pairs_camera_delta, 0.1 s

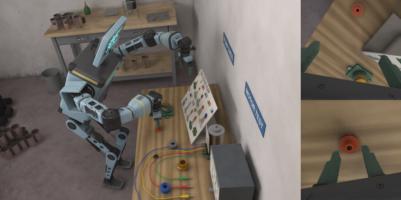R 48 149 1770, 11 79 60, 10 60 -80, 40. L 249 -213 1938, 12 78 61, 43 51 -74, 110. Base. Camera 1256, -12 -78 -61

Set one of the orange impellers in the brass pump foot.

R: position x=+0 y=+1 z=+1 rotation rx=+0.0 ry=+0.1 rz=+0.0 | L: position x=+0 y=+0 z=+0
